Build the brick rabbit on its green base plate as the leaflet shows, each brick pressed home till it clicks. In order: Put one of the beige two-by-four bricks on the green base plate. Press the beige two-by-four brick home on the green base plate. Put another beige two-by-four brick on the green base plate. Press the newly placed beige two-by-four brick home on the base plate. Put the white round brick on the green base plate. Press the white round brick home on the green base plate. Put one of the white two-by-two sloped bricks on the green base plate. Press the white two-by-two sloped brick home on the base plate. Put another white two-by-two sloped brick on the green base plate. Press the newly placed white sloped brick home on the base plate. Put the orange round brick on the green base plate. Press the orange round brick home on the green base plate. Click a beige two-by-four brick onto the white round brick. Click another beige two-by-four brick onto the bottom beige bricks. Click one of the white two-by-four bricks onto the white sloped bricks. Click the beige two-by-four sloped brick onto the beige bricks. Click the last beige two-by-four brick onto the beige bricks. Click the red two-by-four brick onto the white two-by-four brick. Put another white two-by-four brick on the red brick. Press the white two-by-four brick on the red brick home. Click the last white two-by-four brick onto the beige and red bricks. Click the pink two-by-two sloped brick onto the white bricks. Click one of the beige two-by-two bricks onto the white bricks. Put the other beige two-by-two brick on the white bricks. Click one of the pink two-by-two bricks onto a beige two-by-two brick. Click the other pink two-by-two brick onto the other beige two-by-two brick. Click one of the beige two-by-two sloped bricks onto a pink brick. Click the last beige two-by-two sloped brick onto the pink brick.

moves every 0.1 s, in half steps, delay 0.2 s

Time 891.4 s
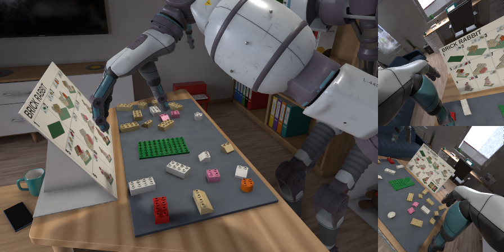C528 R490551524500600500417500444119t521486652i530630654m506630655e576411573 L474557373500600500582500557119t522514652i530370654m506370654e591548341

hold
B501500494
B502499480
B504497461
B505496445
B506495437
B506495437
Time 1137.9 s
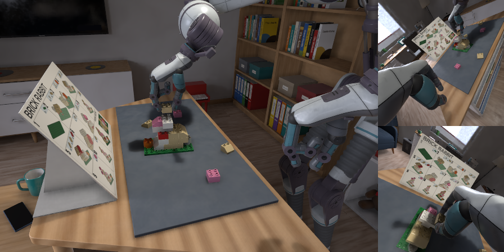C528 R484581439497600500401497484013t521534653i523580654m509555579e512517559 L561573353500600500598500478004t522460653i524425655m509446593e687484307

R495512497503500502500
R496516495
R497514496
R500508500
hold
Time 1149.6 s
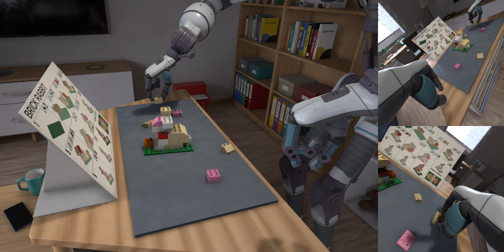C528 R470596496497600499406496466013t521535653i523581655m509555579e540504608 L561573353500600500598500478004t522460653i524425655m509446593e687484307

R524456399501506498500e449516435
R524458399501506498500e447516427
R525460402500508500500e447514422
R522458402500508500500e449512419
R523456401500506500500e450510413
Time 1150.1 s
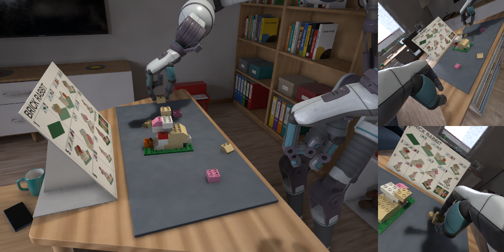C528 R476585471497600499404497472012t521535653i523581655m509555579e527508593 L561573353500600500598500478004t522460653i524425655m509446593e687484307

R524460399500506500500e454510406
R527470398502508501500e455514400
R525482397502508501500e460516395
R524496399500506500500e465522394
R521508409500506500500e476522404
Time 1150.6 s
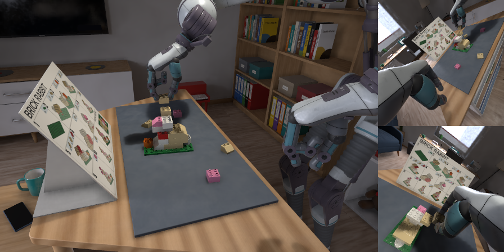C528 R482576446496600499402496478012t521535653i523581655m509555579e515511570 L561573353500600500598500478004t522460653i524425655m509446593e687484307

R518522426500506500500e484526418
R514526446
R510530466500502500500
R503522481
hold
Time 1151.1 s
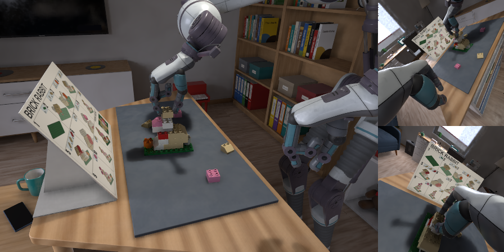C528 R486580426497600500402497483012t521535653i523581655m509555579e509516548 L561573353500600500598500478004t522460653i524425655m509446593e687484307

hold
hold
hold
R501506507500502500500
R499512511
R500516509500502500500
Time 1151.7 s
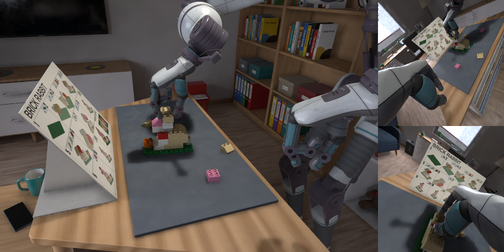C528 R486582425497600499402497483012t521535653i523581655m509555579e509518545 L561573353500600500598500478004t522460653i524425655m509446593e687484307

R501512503
R500508500
R500508500t503520494m500501499
hold
hold
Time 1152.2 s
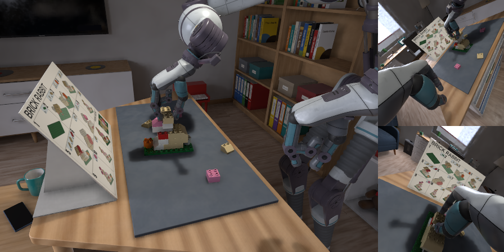C528 R486583426496600499401496484012t521535653i523581655m509555579e510520547 L561573353500600500598500478004t522460653i524425655m509446593e687484307

R498504495
R498502492
R500502496501502498500
R503502504500504500500
R498500503500502500500
R496500500500498500500
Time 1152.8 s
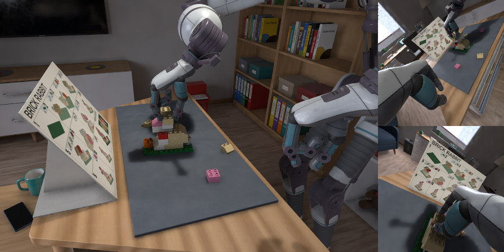C528 R486583426497600500401497485013t521535653i523581655m509556578e510520545 L561573353500600500598500478004t522460653i524425655m509446593e687484307

R499500497
R505502498500502500500e497496494
R502502501500502500500
R497502505500498500500
hold
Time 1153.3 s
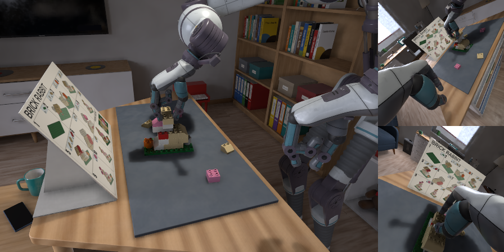C528 R486584426497600499401497486013t521535653i523581655m509556578e510520545 L561573353500600500598500478004t522460653i524425655m509446593e687484307

R500502500500500500500
R501506498
R500510500
R499510502
hold
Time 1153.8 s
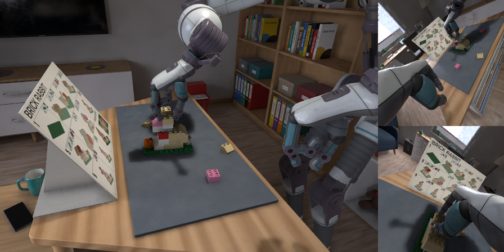C528 R486584426497600499401497485013t521535653i523581655m509556578e510520546 L561573353500600500598500478004t522460653i524425655m509446593e687484307

R499506502
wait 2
R499508502t504527492i505473491
R498510503t504529491i505472490
hold
Rt504529490i504472489
R499510502
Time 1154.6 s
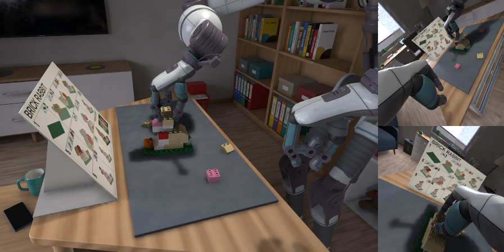C528 R486584426496600499401496485013t522535653i524581655m509556578e510520546 L561573353500600500598500478004t522460653i524425655m509446593e687484307

hold
R500506500
R500504500t503522493i503478493
R500502500t501507498i501492498
Rt500499500i501500500
Ri500501500
Rt501500500
Rt501500500i499500500
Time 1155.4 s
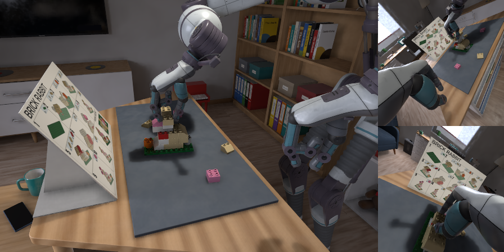C528 R486584426497600499401497485015t522534653i524582655m509556578e510520546 L561573353500600500598500478004t522460653i524425655m509446593e687484307

Rt500497500i500502500
Rt500493500i500506500m500499504
Ri499507500m500498509
Ri499504500m500499510
Rt499499500i499500500m500499509
Ri500499500m500500506
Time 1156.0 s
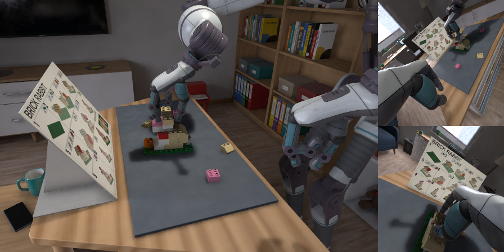C528 R486585426497600500401497485025t522527653i522590655m509554586e510520546 L561573353500600500598500478004t522460653i524425655m509446593e687484307

Rm500500503
Rt500501500m499501502
hold
Rm500500501
R500492500
R498476499
R499464511
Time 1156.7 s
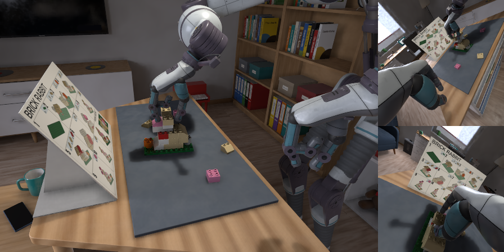C528 R486585426497600499401497485024t521527653i522589655m508554593e510520546 L561573353500600500598500478004t522460653i524425655m509446593e687484307

R501462530e499474531
R505472560t500499500i500501500e507472561
R504480587500498500500e518474588
R504500603e529484605
R504518608501496498500e537490607
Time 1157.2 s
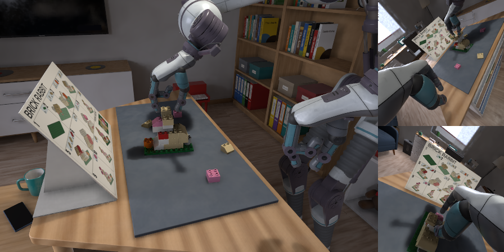C528 R486577431496600499401496485024t521527653i522589655m509554593e510516552 L561573352500600500598500478004t522460653i524425655m509446593e687484307

R505534606e543494604
R504546603500498500500e548496600
R506554600500498500500e551496594
R505554599500496500500e553494589
R505550599e555490586
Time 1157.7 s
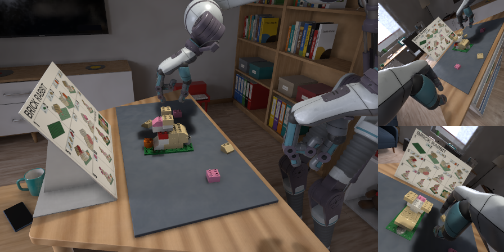C528 R488584460496600499402496482025t521526653i522590655m509554593e522513583 L561573353500600500598500478004t522460653i524425655m509446593e687484307

R506552597500498500500e557490579
R506546588500498500500e552488570
R504540575
R504536559
R500530541500498500500
